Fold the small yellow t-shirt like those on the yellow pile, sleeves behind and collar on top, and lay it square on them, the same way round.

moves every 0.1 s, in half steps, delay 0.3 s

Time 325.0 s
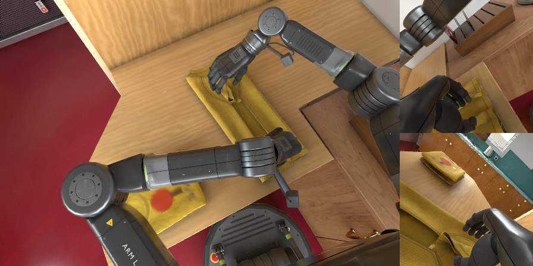C570 R518672351485598491415483450048t515515624i521578625m504578626r487578621l473580609e602633321 L549665291500600501415501447027t515474624i521432625m504432625r488432622l472430609e450620265

R501510497
R499512498e497500497
R499512498
R497508497
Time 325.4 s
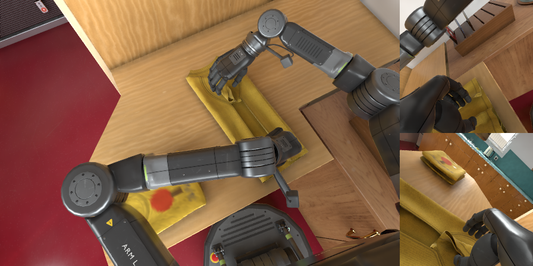C570 R518674351485598491415483451047t515516624i521577626m504578626r487578621l473580609e602634321 L549665291500600501415501447027t515474624i521432625m504432625r488432622l472430609e450620265

R495504493
R492500492
R490498491
R487498490
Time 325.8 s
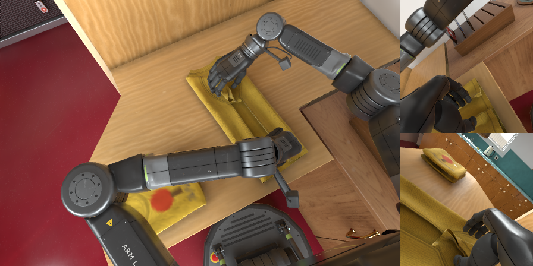C570 R517676351485598491415483450047t515516624i521577626m504578626r487578621l473580609e602635321 L549665291500600501415501447027t515474624i521432625m504432625r488432622l472430609e450620265

R485496491
R485496491
R486494493502500499500
R486494493503500497500
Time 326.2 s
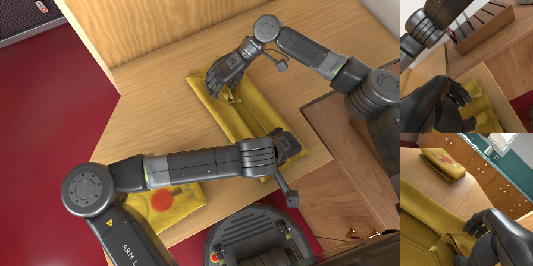C570 R515676350485599491415483451047t515516624i521577626m504578626r487578621l473580609e601635321 L549665291500600501415501447027t515474624i521432625m504432625r488432622l472430609e450620265

R484492494503500497500
R484490494503500497500
R482488494503500497500
R480488493504500494500
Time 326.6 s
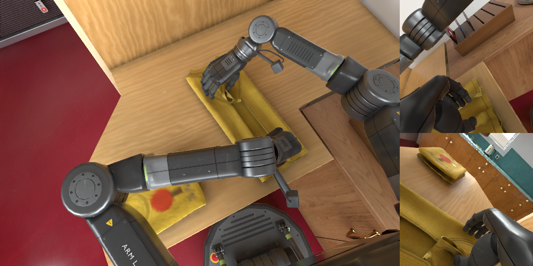C570 R512676349487599492415484450047t515516624i521577626m504578626r487578621l473580609e598634321 L549665291500600501415501447027t515474624i521432625m504432625r488432622l472430609e450620265

R480490493
R480492493502500495500
R477496492503500497500
R475496493505500496500
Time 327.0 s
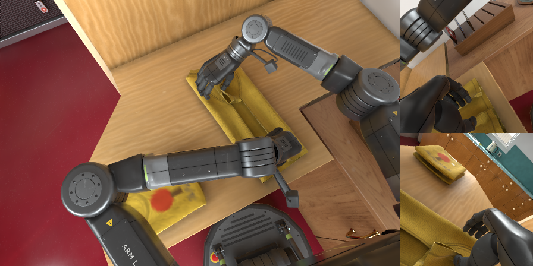C570 R508674348490599494414488450047t515516624i521577626m504578626r487578621l473580609e594633320 L549665291500600501415501447027t515474624i521432625m504432625r488432622l472430609e450620265

R475498491505500496500
R476500490503500497500
R476504489502500495500
R476504490
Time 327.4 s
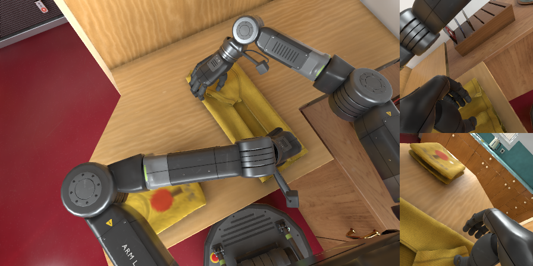C570 R504674347493600496414491450047t515516624i521577626m504578626r487578621l473580609e589631319 L549665291500600501415501447027t515474624i521432625m504432625r488432622l472430609e450620265

R477500488503500497500
R482496488503500497500
R484490487505500496500
R486482488505500496500
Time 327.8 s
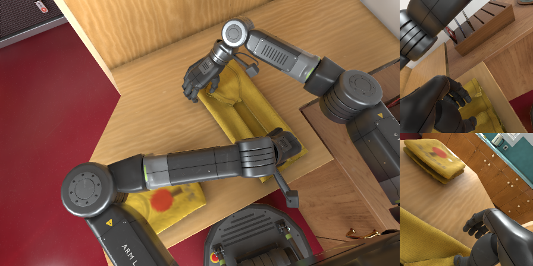C570 R499675346496600497414495450047t515516624i521577626m504578626r487578621l473580609e583630318 L549665291500600501415501447027t515474624i521432625m504432625r488432622l472430609e450620265

R492474490503500497500e486476497
R497470493501500497500
R500468494
R501474493
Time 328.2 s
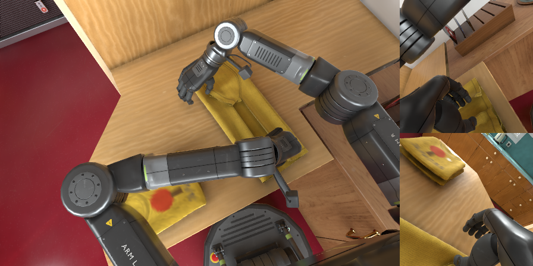C570 R496673344498600500414498450047t515516624i521577626m504578626r487578621l473580609e579628316 L549665291500600501415501447027t515474624i521432625m504432625r488432622l472430609e450620265

R502484495
hold
hold
hold
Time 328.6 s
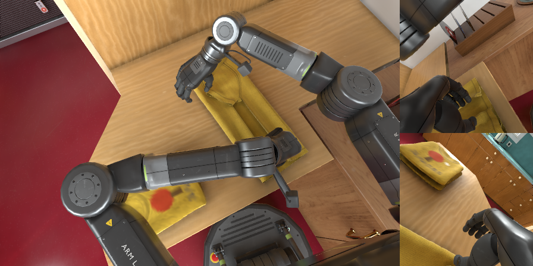C570 R495668343499600500414499450047t515516624i521577626m504578626r487578621l473580609e579624316 L549665291500600501415501447027t515474624i521432625m504432625r488432622l472430609e450620265

R504492498 L501494497
R503478497502500499500e489502489 L501482497e503506497
R503462497e483496479 L503466497e505502491
R500448496e474482470 L503452497503500501500e508492488
R503444497e472470469 L503444497e508484488
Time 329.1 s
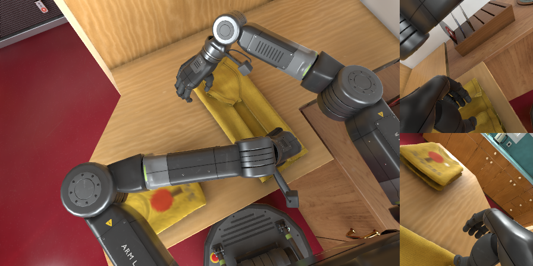C570 R495667343499600500414499450047t515516624i521577626m504578626r487578621l473580609e579624317 L549664291500600501415501447027t515474624i521432625m504432625r488432622l472430609e450620265

R501448497e472462470 L501448497e507480486
R502458499e476460473 L502458499e505478487
R502466499e478460474 L502466499e505478487
R502466499e478458474 L502468499e505478487
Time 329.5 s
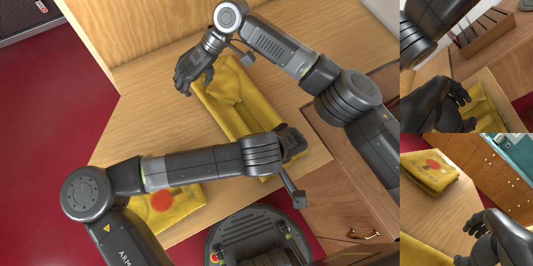C570 R495656343499600501414500450047t515516624i521577626m504578626r487578621l473580609e575621312 L549654291500600502415501447027t515474624i521432625m504432625r488432622l472430609e452618263

R502464499e478454474 L502464499e505478487
R501462497e476450473 L502462499e506476489
R501466497e476448473 L501466497e505476487
R503466497e478448474 L502468499e504478490
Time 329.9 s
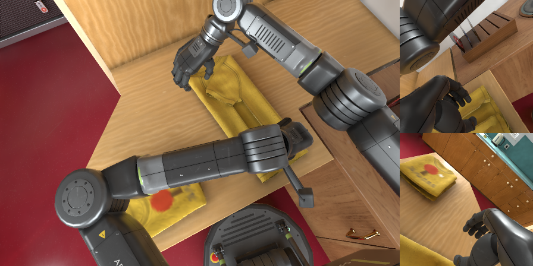C570 R495650343500600500414500450047t515516624i521577626m504578626r487578621l473580609e571613307 L549648291500600501415501447027t515474624i521432625m504432625r488432622l472430609e453613261

R503460497503500501500e485450480 L500468500e504480490
R504452494e493448483 L502464499e507480491
R503444492503500501500e496446486 L502462499498500501500e507478491
R506446493503500501500e497448488 L502464499e507480491
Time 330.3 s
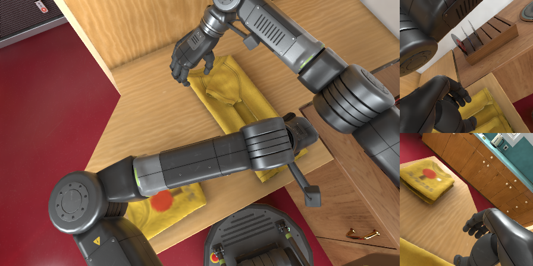C570 R495643343500600500414500450047t515516624i521577626m504578626r487578621l473580609e567603303 L549641291500600501415501447027t515474624i521432625m504432625r488432622l472430609e454609259

R504450494503500501500e496448486 L502468499e506484489
R505464496e494454485 L502476499e506492489
R503480497e494472492 Le507504491
hold
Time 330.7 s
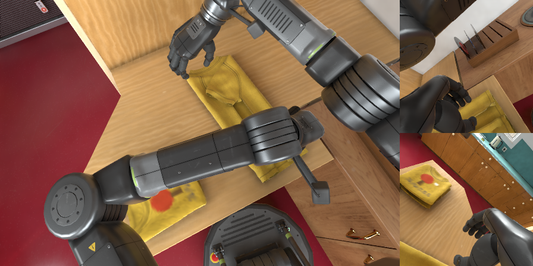C570 R496633342499600502414500450047t515516624i521577626m504578626r487578621l473580609e566593300 L549634291500600501415500447027t515474624i521432625m504432625r488432622l472430609e455604258

Re502500499
Re503504503
Re506506504
hold
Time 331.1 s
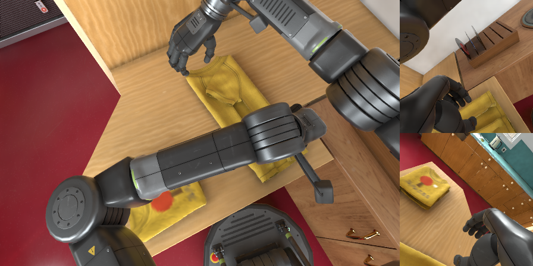C570 R496630342499600502414500450047t515516624i521577626m504578626r487578621l473580609e564586298 L549632291500600500415500447027t515474624i521432625m504432625r488432622l472430609e456604256

hold
Ri500499500m500499500e504500500 Lt500501500i500498500m500499500r500498500l500499500
R508498499500502500500t500501500i500498500m500497500r500495500l500495500e523506512 L499500498t500504500i500495500m500496500r500495500l500495500e498498490
R516498502500504500500t500508499i500496499m500497499 L498502496499496498500e496498491
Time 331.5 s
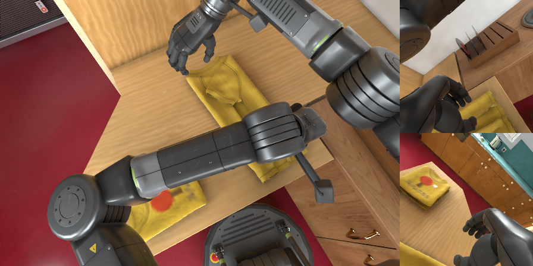C570 R496630342499600503414500450047t515516624i521577626m504578626r487578621l473580609e565587298 L549632291500600501415500447027t515474624i521432625m504432625r488432622l472430609e456605257

R527500502500506500500t500502500i500498500r500498500l500499500 L496504495499492498500
R538506502500510500500t500503500i500498500m500498500r500498500l500498500 L492508492497490499500
R549502503500512500500t501512498i500493499m500495499l500499500e587534542 L490506491499486498500t500501500
R556502505498516501500t500501500i500499500m500500501e590530534 L487508490499482498500
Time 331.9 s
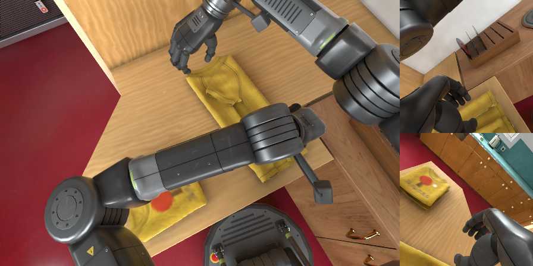C570 R497629343499600503413500451040t515520624i521575625m504576625r487574622l472576609e568588300 L548632291500600500416501446034t515478624i521428625m504428625r488427622l472425609e456604256

R564504501498518501500t500509498i500495499m500498499e595528529 L486512487497480499500
R571508498498520501500t499494501i500502501m500500501 L483512485497478499500
R575508497498520501500m500499500 L484514487497476499500
R574508495498520501500 L482514488499474498500
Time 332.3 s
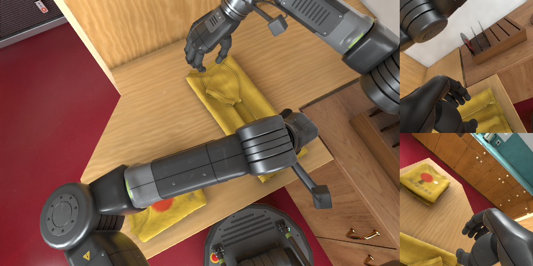C570 R506631344499600503409500459031t516526623i521571625m504573625r487573622l472575609e585595308 L546635290502600499422501437036t515479624i521427625m504428625r488427622l472425609e453606254

R571508494497520499500 L485514489497474499500
R570510492497522499500 L485514489497474497500
R567510489497522499500 L487514490497476497500
R566510487498522501500 L490514491497476499500
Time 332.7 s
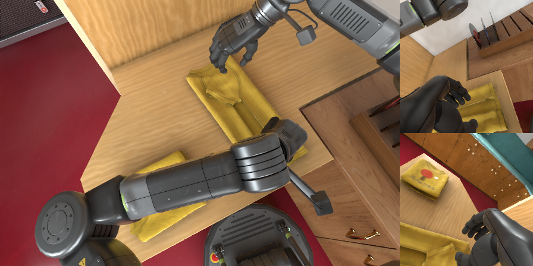C570 R521633343499600502404500473036t515521624i521572626m504572625r487573621l472575609e605601312 L542638287503600498434501425036t515479624i521427625m504428625r488427622l472425609e451608250

R563510484498520501500 L494514492499476498500
R564512482497522499500 L495512493499474498500
R562512478496524500500 L496512495499474498500
R565512475494526502500 L498512496499476498500
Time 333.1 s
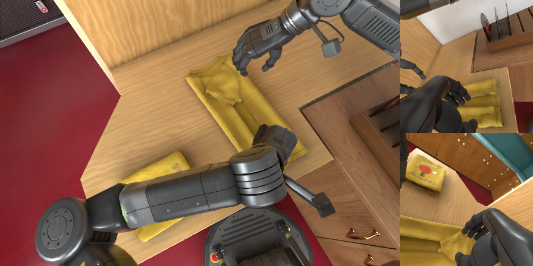C570 R534635341500600501401500487036t515521624i521572626m504572625r487573621l472575609e621605311 L540641286505600497447500415036t515479624i521427625m504428625r488427622l472425609e449611248

R568512471495524504500 L501514497501476497500
R571514468494526502500 L501514497501476497500
R570514464494526502500 L501514497501474497500
R566516461494526502500 L499512498501474497500
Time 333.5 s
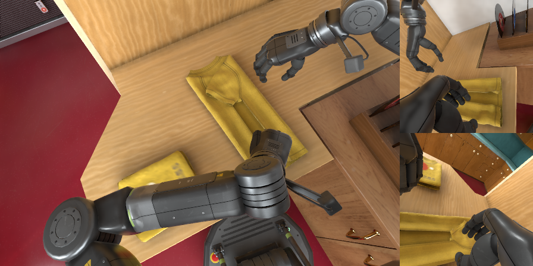C570 R547638337499600498400499504036t515521624i521572626m504572625r487573621l472575609e637608307 L539644285508600497463500407036t515479624i521427625m504428625r488427622l472425609e450614248

R560516457494524502500 L499512498502474499500
R557516454494526502500 L499512498504476498500
R550516453494526502500 L501512497504476498500
R541518452494526502500 L501512497501476497500e519514509
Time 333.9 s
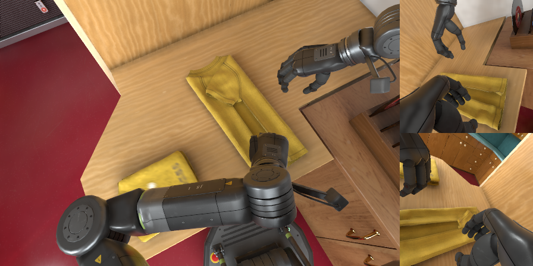C570 R560642330496600496402497522036t515521624i521572626m504572625r487573621l472575609e653609299 L540647285510600500480502402036t515479624i521427625m504428625r488427622l472425609e453618249

R531520450494526502500 L502512499501474497500e522514510
R520520450496526502500 L502514499501474497500e524516510
R511522450497524503500 L504514498503474497500
R502522449497524503500 L504512498501476497500
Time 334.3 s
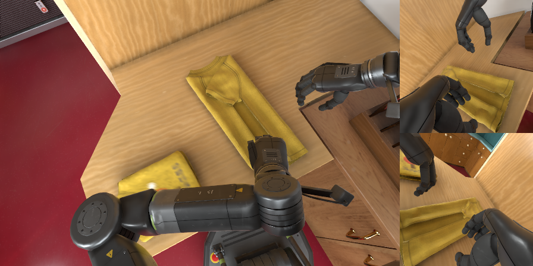C570 R570645321493600493408496539036t515521624i521572626m504572625r487573621l472575609e666608289 L540649285511599503497503400036t515479624i521427625m504428625r488427622l472425609e457621250

R497522451499522503500 L504510500502478499500
R492520456499520503500 L504508500502480499500
R491518463498518501500 L504508500502484499500
R491512469498514501500 L504506500501488497500
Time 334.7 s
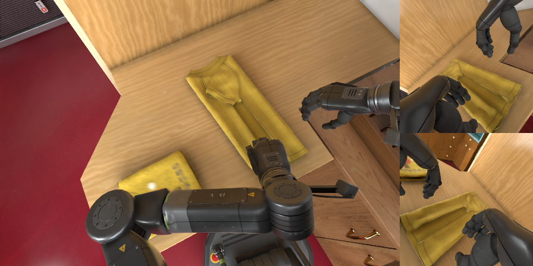C570 R572650311489599493416495554036t515521624i521572626m504572625r487573621l472575609e673607283 L541652286512599506514504401036t515479624i521427625m504428625r488427622l472425609e461625251

R491508478498510501500 L502504499499490498500
R494506485 L500502500500494500500
R494502492500502500500
hold
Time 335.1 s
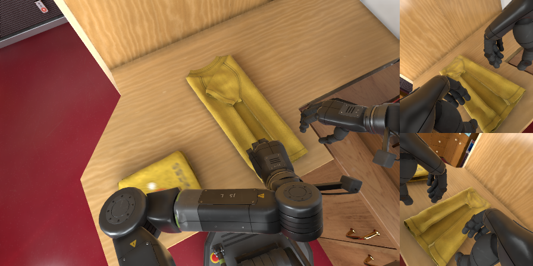C570 R570653304487599493423495564036t515521624i521572626m504572625r487573621l472575609e673609281 L542654286513599508524505403036t515479624i521427625m504428625r488427622l472425609e466628253

hold
hold
L499498498
hold
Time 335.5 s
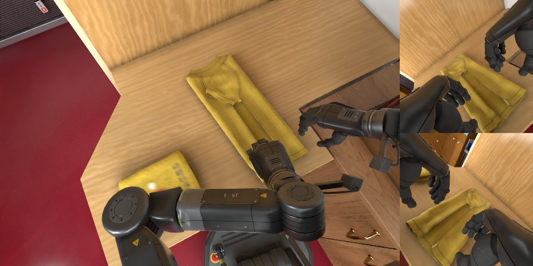C570 R569654303487599493424495565036t515521624i521572626m504572625r487573621l472575609e673610281 L542654286512599508526505404036t515479624i521427625m504428625r488427622l472425609e467629253

R497500499
R496500500
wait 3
Re503488503
Re503474507
Re500466511
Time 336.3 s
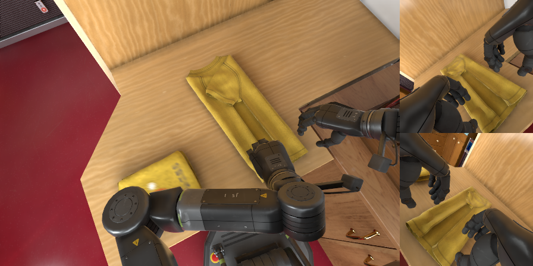C570 R569654303487599493424495565036t515521624i521572626m504572625r487573621l472575609e672611282 L542654286512599508526505404036t515479624i521427625m504428625r488427622l472425609e467629253

Re503460512
Re500462511
Re500460511
Re499466509
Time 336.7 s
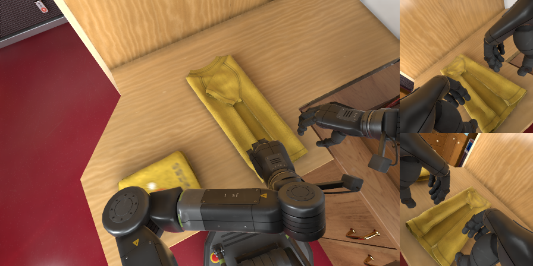C570 R569654303487599493424495565036t515521624i521572626m504572625r487573621l472575609e672607283 L542654286512599508526505404036t515479624i521427625m504428625r488427622l472425609e467629253

Re498466510
Re495468509
Re493466509
Re493464509
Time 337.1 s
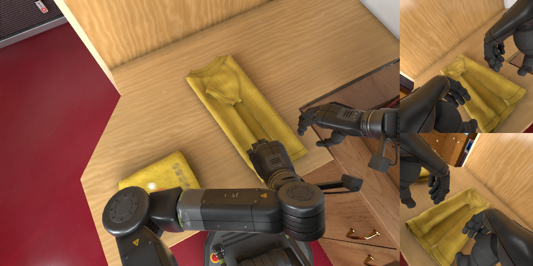C570 R569654303487599493424494565036t515521624i521572626m504572625r487573621l472575609e672599285 L542654286512599508526505404036t515479624i521427625m504428625r488427622l472425609e467629253

Re491462510
Re493460509
Re491458510
Re489460509 Le498496501
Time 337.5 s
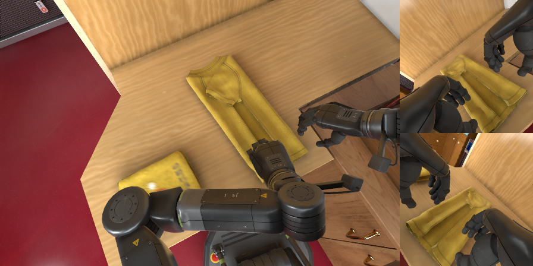C570 R569654303487599493424495565036t515521624i521572626m504572625r487573621l472575609e671593287 L542654286512599508526505404036t515479624i521427625m504428625r488427622l472425609e467629253

Re492470508
hold
hold
hold
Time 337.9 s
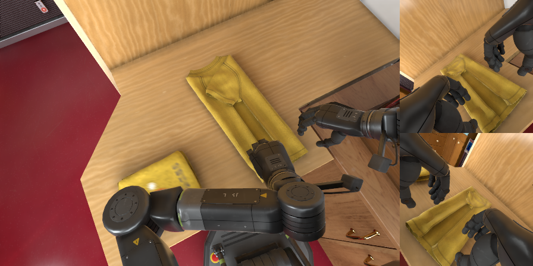C570 R569654303487599493424494565036t515521624i521572626m504572625r487573621l472575609e669585289 L542654286512599508526505404036t515479624i521427625m504428625r488427622l472425609e467629253

R499508498 L499508498
R499518498 L497518499
R499532498 L497532499
R498540501 L497542499
R498548501 L499548498502498499500
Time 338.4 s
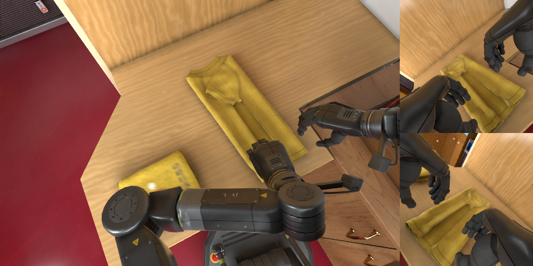C570 R569655303487599493424494565036t515521624i521572626m504572625r487573621l472575609e669583289 L542655286512599508526505404036t515479624i521427625m504428625r488427622l472425609e467628253

R498548501 L497550499e493516483
R499548498 L497550499
R499548498 L497548499
R499548498e487522510 L499548498
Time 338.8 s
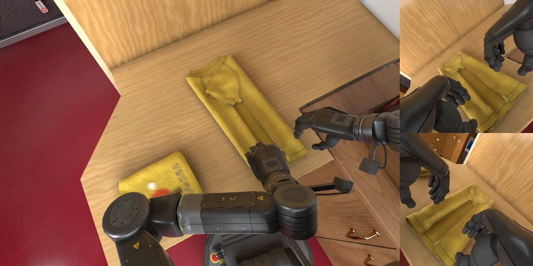C570 R569663303487599493424495565036t515521624i521572626m504572625r487573621l472575609e667587291 L542662286512599508526505404036t515479624i521427625m504428625r488427622l472425609e466632250

R500546500e490520508 L497546499
R498538501 L497540499
R497526499 L497526499
R497512499 L499514498
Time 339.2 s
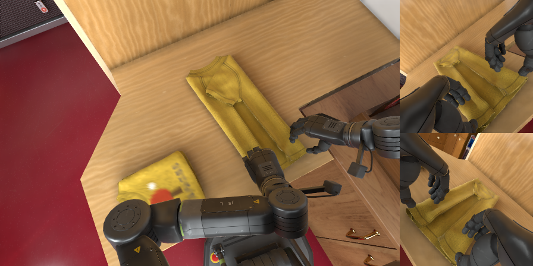C570 R569673303487599493424495565036t515521624i521572626m504572625r487573621l472575609e665593293 L542672286512599509527505404036t515479624i521427625m504428625r488427622l472425609e465635247

R499504498500502500500
hold
hold
hold
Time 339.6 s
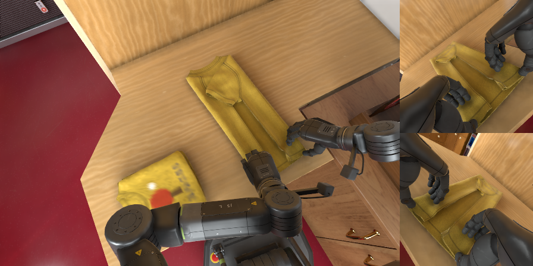C570 R569679303487599493424495565036t515521624i521572626m504572625r487573621l472575609e664596294 L542679286512599509527505404036t515479624i521427625m504428625r488427622l472425609e465637245

hold
Lr499500500
hold
L498498501
hold
Lr500499500
L497500499
Lr501500500
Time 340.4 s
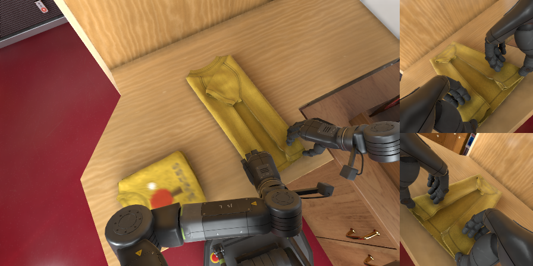C570 R569679303487599493425495565036t515521624i521572626m504572625r487573621l472575609e664596294 L542679286512599509527505404036t515479624i521427625m504428625r487427622l472425609e465638245

hold
R497502499 L499502498
R497504499 L499504498
R497506499 L499506498
R499504498 L500506500
L500506500
R499504498
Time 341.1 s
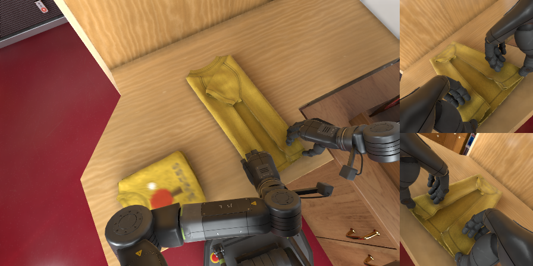C570 R569679303487599493425495565036t515521624i521572626m504572625r487573621l472575609e664597294 L542679287512599509527505404036t515479624i521427625m504428625r488427622l472425609e465638244

L499504498m500499501r499500500
Rm500501500
Rt501500501 Lt501500501
hold
Rt501499501 L498506501m500499501
hold
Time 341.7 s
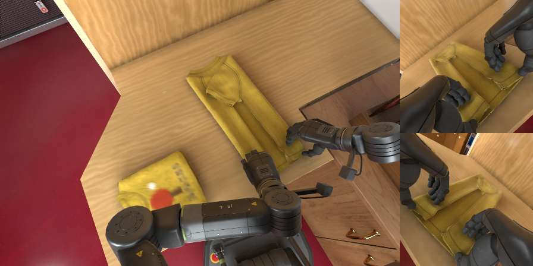C570 R569680303487599493425495565036t515522624i521572626m504573625r487573621l472575609e664597294 L542680287512599509527505404036t514479624i521427625m504428625r487427622l472425609e465638244

Rt501499500 Lt502501500
Lr501499500
Lm501498500
L499506498
hold
R497504499502500504500t501498500m500500501 L499506498502500499500
R499504498505500507500 L499504498504500500500
R501504497506502508500 Lm499498501
R501504497506502508500 L500506500504498500500r500501500
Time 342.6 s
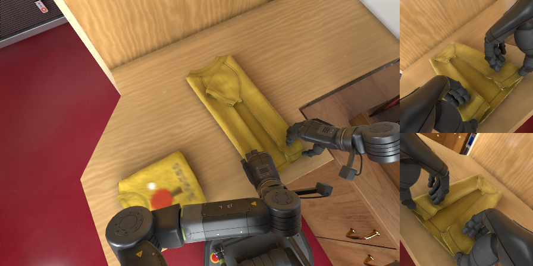C570 R569680303487599493424495565036t515521624i521572626m504573625r487573621l472575609e664597294 L542680287512599509527505404036t515479624i521427625m505427625r488426622l472425609e465638244

L500506500
Rt502499501 L499504498503500501500
Rm500500499 Lm499500500
Lm500501500
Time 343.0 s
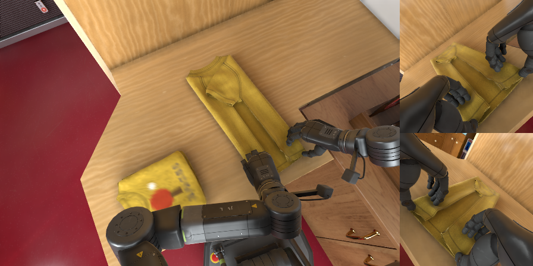C570 R569679303482598497425489566036t515521624i521572626m504573626r487573621l472575609e666599292 L542680287512599512528508404037t515479624i521427625m504426626r488427622l472425609e465638244

hold
Lt501502500
hold
R496506502t501505500i500494500m500495500r500495500l500495500 L498506501t500496500i500505500m500506499r500505500l500505500
R494504502 L497506503
R494502502t500505500i500494500r500495500l500495500 L496504506l500505500
R493502505t500505500i500494500m500495500r500495500l500495500 L494504507t500496500i500505500m500505500r500505500l500505500
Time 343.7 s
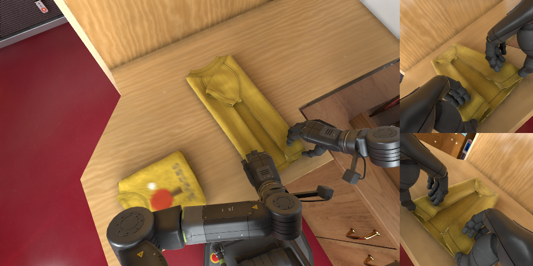C570 R569679303482598497425489566036t515521624i521572626m504573625r487573621l472575609e666599291 L542680287511599512527509404036t515479624i521427625m504427626r488427622l472425609e465639244

R493502505t500504500i500494500r500495500l500495500 L494504507t500496500i500505500r500505500l500505500
R492502506t500504500i500494500m500495500r500495500l500495500 L496504506i500505500m500504500r500505500l500505500
R492502506t500505500i500494500m500495500r500495500l500495500 L496504506t499496500i500505500m500505500r500505500l501506500
R492502506i500494500m500495500r500495500l500495500 L496504506t499496500i500505500r500505500l501506500
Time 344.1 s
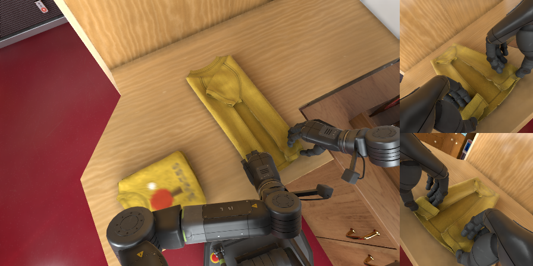C570 R569679303482598497425489566025t515526624i521565626m504567625r487567622l472569609e666599292 L542680287512599512527509404027t515475624i521433625m504433625r488432622l472431609e465638244

R493502505t499504500i500493500m500495500r500495500l500495500 L494504507t499496500i500505500m500504500r500505500l500506500
R493502505t499505500i500493499m500495500r500495500l500495500 L494504507t500495500i500505500m500505500r500505500l500505500
R493502505t499505500i500493499m500495500r500495500l500495500 L496504506t500495500i500505500m500505500r500505500l500505500
R493502505t499505500i500493499m500495500r500495500l500494500 L496504506t499495500i500506500m500505500r500505500l500506500
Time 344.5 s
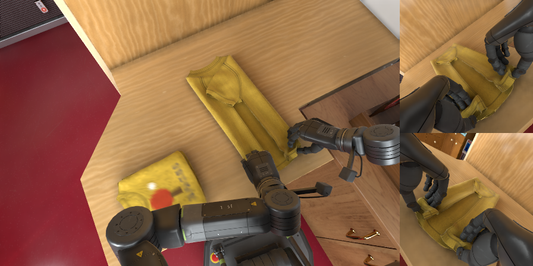C570 R567679304482598497425488566013t516531624i521558626m504561625r487561622l472563609e665599292 L542680289512599512527509404018t515472624i521439625m504438625r488439622l473438609e465638244

R493502505t499506500m500495500r500495500l501494500 L496504506t499494500i500506500m500505500r500505500l500506500
R493502505t499502500m500494500r500495500l501494500 L494504507t499493499i500507499m500505500r500506500l500506500
R493502503t499503499i500498500m500494500r500495500l501494500 Lt499492499i500507498m500505500r500506500l500505500
R494504502m500494499r500495500 L497506503t499497499m500506500r500506499
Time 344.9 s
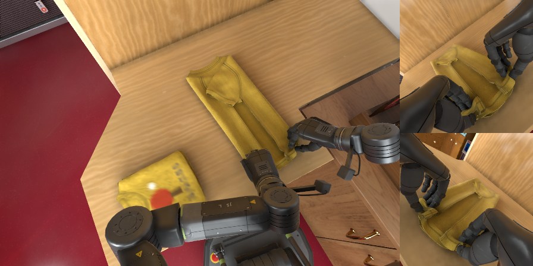C570 R567679305482598497425488566005t516534625i521551626m504556626r487555622l472557609e664599293 L541680290512599513527509404009t516468625i521444626m504443625r488444622l472444609e465638244

Rt500513496i500496498m500498498 Lm500506500
Rt502524492i499489496m501496497 Lt499494499i499502500m500502500
Rt503534486i498484493m501494495 L497506497t501482495i499506498m501503498r500501500
Rt503535485i497482492m501492496 Lt502471490i498512495m501505496
